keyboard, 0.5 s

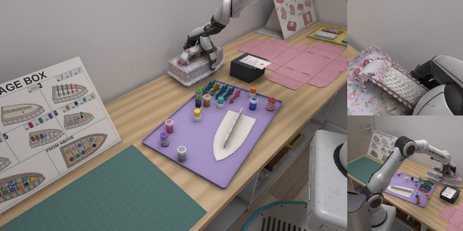R 91 507 1006, 0 100 0, -68 0 74, 136, tips 22 -14 174, 30 151 175, 6 138 178, -17 139 173, -40 139 150. Base. Camera 570, -3 64 77, 100 5 0

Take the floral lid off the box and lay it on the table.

> r15 x16 thumb -1 -1 0 index 0 -2 0 middle 0 -2 0
